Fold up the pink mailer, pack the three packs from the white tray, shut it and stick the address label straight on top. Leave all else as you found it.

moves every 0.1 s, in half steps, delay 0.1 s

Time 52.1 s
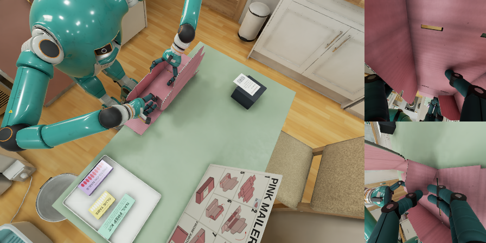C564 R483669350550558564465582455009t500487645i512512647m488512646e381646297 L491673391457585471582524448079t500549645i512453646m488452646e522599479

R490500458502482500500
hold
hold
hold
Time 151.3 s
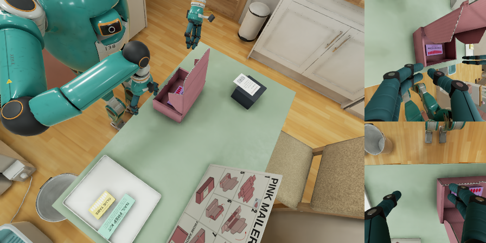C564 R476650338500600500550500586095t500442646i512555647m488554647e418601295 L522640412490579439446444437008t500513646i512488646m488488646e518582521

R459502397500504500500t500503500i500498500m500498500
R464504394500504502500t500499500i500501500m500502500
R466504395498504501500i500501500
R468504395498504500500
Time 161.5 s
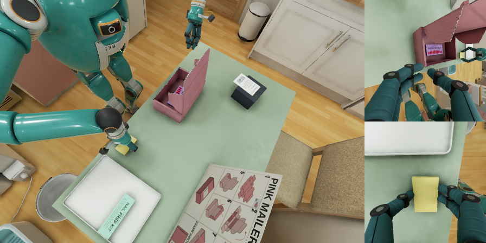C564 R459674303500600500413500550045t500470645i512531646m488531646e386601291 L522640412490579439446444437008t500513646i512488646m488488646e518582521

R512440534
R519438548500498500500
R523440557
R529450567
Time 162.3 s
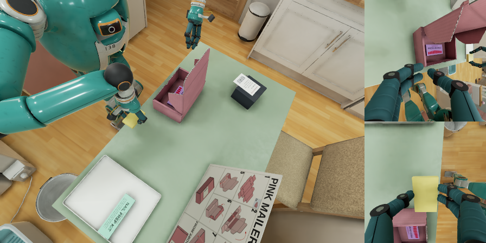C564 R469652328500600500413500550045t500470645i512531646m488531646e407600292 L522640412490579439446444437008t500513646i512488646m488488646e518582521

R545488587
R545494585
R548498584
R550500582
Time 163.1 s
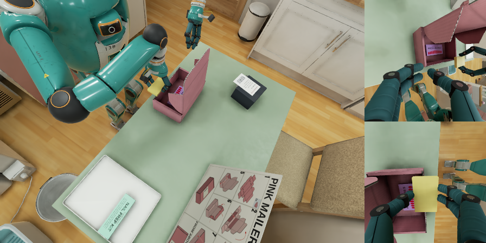C564 R490650361499600500413499550045t500470645i512531646m488531646e440604307 L522640412490579439446444437008t500513646i512488646m488488646e518582521

R574522524
R567532514
R554542507
R539550499
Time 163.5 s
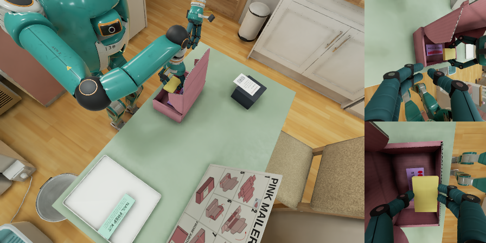C564 R506656366499600500413499550045t500470645i512531646m488531646e451606317 L522640412490579439446444437008t500513646i512488646m488488646e518582521

R524554495
R512548495
R505536497
R502532500
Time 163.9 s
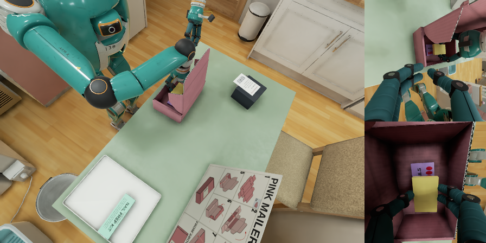C564 R512666366499600500413499550045t500470645i512531646m488531646e453610321 L522640412490579439446444437008t500513646i512488646m488488646e518582521

R500530500t500510498i500491499m500493499
R500518498t500503500i500497500m500497500
Rt500499500i500501500m500501500
Rt500498500i500502500m500502500
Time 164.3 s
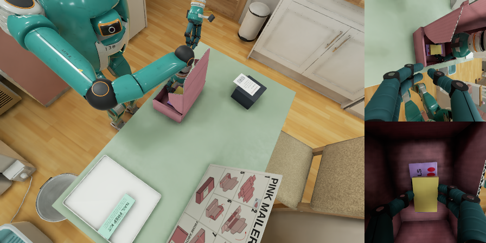C564 R512672366500600500413500549045t500469645i512532647m488531647e452613321 L522640412490579439446444437008t500513646i512488646m488488646e518582521

Rt500497500i500503500m500503500
Rt500496500i500504500m500504500
Rt500495500i500504500m500504500
Ri500502500
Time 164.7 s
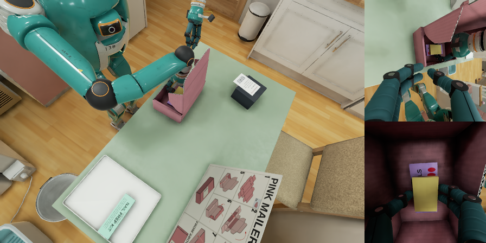C564 R512672366500600500413500549052t500466646i512535647m488534647e452613321 L522640412490579439446444437008t500513646i512488646m488488646e518582521

hold
hold
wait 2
R498472501
R495444503
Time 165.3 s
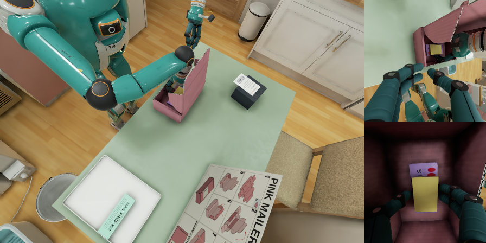C564 R512672366500600500413500550058t500462646i512537647m488537647e452612321 L522640412490579439446444437008t500513646i512488646m488488646e518582521

R485426504
R468424507
R441434496
R419454485
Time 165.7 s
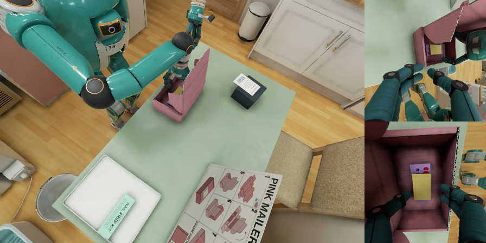C564 R508658367500600500413500550058t500462646i512537647m488537647e452606319 L522640412490579439446444437008t500513646i512488646m488488646e518582521

R409474470
R408486455
R420492439
R434496426
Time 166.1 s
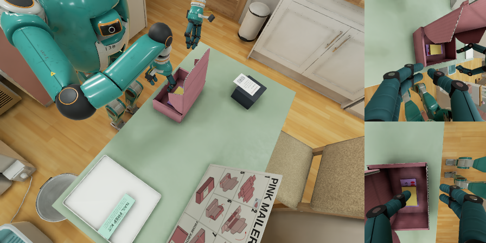C564 R488650359501600500413501550058t500462645i512537647m488537647e435604304 L522640412489579439446444437008t500513646i512488646m488488646e518582521

R444500416
R449500412t500498500i500502500m500502500
R457500405
R466500401i500502500m500502500
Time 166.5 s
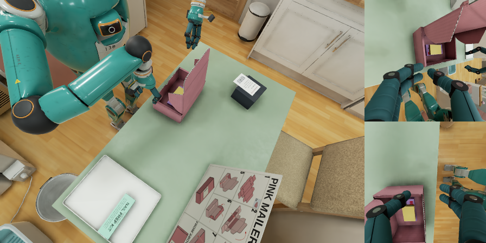C564 R477650343500600500413500550058t500462646i512537647m488537647e420602296 L522640412490579439446444437008t500513646i512488646m488488646e518582521

R473500401500502500500
R477500400
R479500398
R479502398498502500500
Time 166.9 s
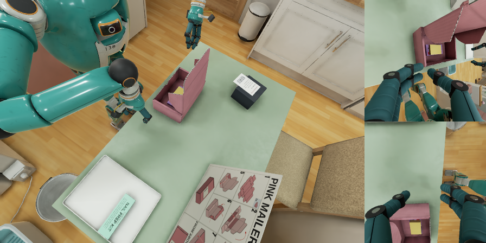C564 R470650321500600500414500550061t500460645i512538647m488539647e402598291 L522640412490579439446444437008t500513646i512488646m488488646e518582521

R481502399
R486504398500502500500
R488506396
R492508397
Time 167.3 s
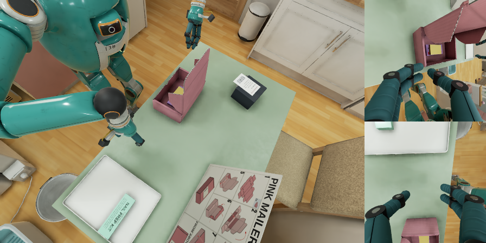C564 R466650296500600501414500551061t500460645i512538647m488539647e391595290 L522640412490579439446444437008t500513646i512488646m488488646e518582521

R492508397
R490508399498502501500
R490508399
R492508399
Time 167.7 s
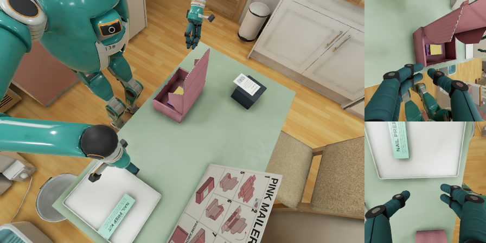C564 R464652274499600501415499552061t500460645i512538647m488539647e392596290 L522640412490579439446444437008t500513646i512488646m488488646e518582521

R492508397
R492508397498502500500
R494508400
R494508406
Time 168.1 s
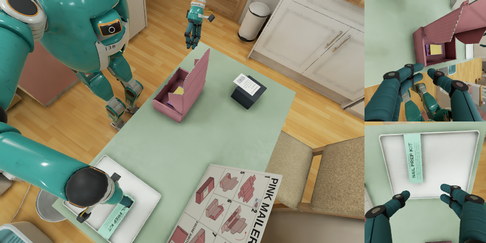C564 R462654251499600501415499553061t500460645i512538647m488539647e401598291 L522640412490579439446444437008t500513646i512488646m488488646e518582521

R496504441
R499500479
hold
hold
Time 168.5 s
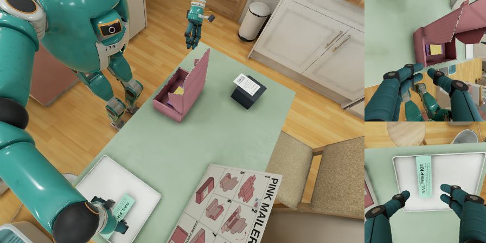C564 R461655241499600501415499553061t500460645i512538647m488539647e407598292 L523640412490579439446444437008t500513646i512488646m488488646e518582521

R501532496
R500564492500498500500
R500572492
R500560492
